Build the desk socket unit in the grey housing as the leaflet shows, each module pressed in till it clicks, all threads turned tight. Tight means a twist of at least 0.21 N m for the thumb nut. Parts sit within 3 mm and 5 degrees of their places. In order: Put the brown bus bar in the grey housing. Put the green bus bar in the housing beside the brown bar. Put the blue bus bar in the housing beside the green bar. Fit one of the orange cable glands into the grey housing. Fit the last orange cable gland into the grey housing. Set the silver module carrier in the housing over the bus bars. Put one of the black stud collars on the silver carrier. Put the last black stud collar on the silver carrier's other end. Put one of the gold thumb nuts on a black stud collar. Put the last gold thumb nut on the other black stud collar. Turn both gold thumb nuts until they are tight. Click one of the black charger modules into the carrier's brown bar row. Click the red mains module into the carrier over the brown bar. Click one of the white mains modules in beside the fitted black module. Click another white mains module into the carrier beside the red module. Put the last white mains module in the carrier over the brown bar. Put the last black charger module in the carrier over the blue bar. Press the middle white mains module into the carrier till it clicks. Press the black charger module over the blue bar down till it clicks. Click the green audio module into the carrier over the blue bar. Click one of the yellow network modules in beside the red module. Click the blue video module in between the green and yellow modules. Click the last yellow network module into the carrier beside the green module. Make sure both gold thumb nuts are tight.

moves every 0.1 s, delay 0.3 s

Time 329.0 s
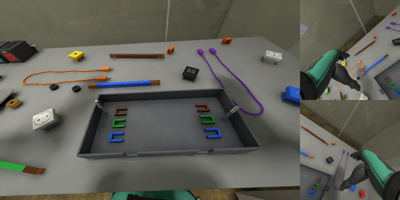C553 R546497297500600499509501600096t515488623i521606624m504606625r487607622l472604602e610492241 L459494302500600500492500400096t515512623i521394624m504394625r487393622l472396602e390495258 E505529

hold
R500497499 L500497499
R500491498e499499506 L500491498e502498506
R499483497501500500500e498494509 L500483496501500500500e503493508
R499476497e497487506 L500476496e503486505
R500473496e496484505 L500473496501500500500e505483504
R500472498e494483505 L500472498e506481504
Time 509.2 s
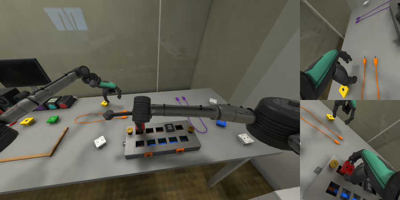C537 R485598327499600499487501599040t515519624i524574626m506574626r490543556l478542551e574547289 L441592376500600499423499436055t515488624i524418626m506418625r490460566l478461560e397552283 E505529

hold
R500502499500499499500
R500504498
R499507498
R500509499
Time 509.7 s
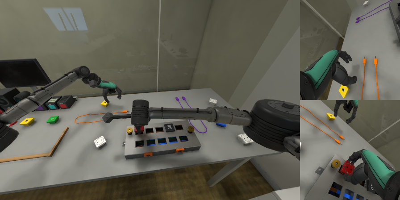C537 R484600327498600499488501599040t515519624i524574626m506574626r490543556l478542551e574548289 L441592376500600499423499436055t515488624i524418626m506418625r490460566l478461560e397552284 E505529

R500510499
R501510500t501522495m500490497
hold
R500502501
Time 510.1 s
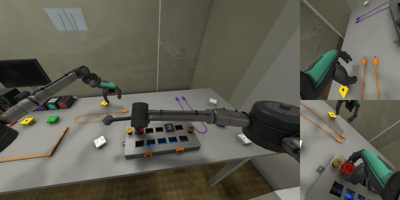C537 R484602327499600499487501599040t515519624i524574626m506574625r490543556l478542551e573549289 L441592376500600499423499436055t515488624i524418626m506418625r490460566l478461560e397552284 E505529

hold
hold
Rt500512498i499494499m500494499
R500500500t500501500i500499500m500499500
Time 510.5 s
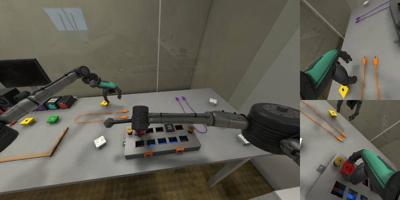C537 R484605326499600499487501599040t515519624i524573626m506573625r490543556l478542551e573550289 L441592376500600499423499436055t515488624i524418626m506418625r490460566l478461560e397552283 E505529

Rt500499500i500501500m500501500
Rt500499500i500502500m500502500
Rt500499500i500503500m500503500
Rt500498500i500503500m500503500
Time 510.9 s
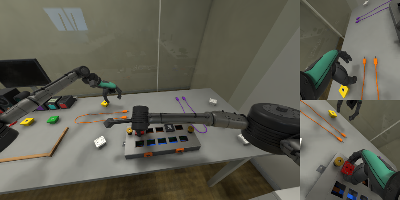C537 R484605327499600499487501599041t515518625i524574626m506574626r490543556l478542551e573550289 L441592376500600499423499436055t515488624i524418626m506418625r490460566l478461560e397552284 E505529

Rt500496500i500504500m500504500
R500497500t500498500
R501489500
R501483498499500500500r500499502l500499501
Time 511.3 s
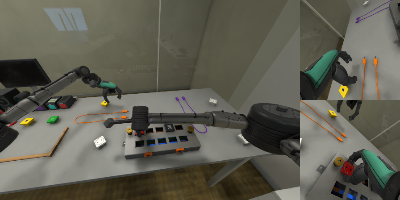C537 R484605327499600499487501599046t515516625i524577626m506576626r490543556l478542551e573550289 L441592376500600499423499436055t515488624i524418626m506418625r490460566l478461560e397552284 E505529

R502486484499500502500t500501500r500498506l501498505e507493500
R504495471498500503500r500499505l500499503
R504503476499500503500i500499500r500499503l501498505
R502509489r500499505l501499504
